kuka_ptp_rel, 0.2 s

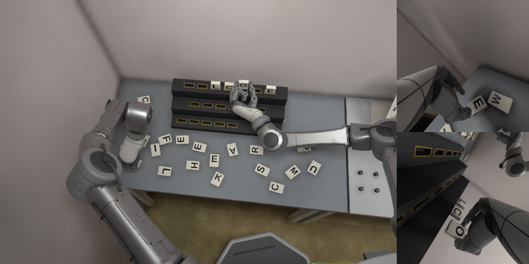R joints 57 34 -89 90 -44 -57 30, 737 -21 1029, 96 -29 -1, 29 96 0, 16, tips 15 28 134, 16 73 135, 7 49 68, -11 47 60. L joints 86 51 -126 63 -68 83 -19, 587 423 916, 0 0 -100, 79 -61 0, 19, tips 15 -26 134, 16 -76 136, 7 -47 80, -11 -44 71. Torso joints 814. Base. Camera 198 185 2088, 35 -1 -94, -19 -98 -6

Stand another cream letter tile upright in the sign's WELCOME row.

R: PTP_REL {A1 0.04, A2 -0.24, A3 -0.09, A4 -0.22, A5 0.31, A6 -0.56, A7 -0.29}
R: GRIP(1.2)
L: GRIP(18.8)
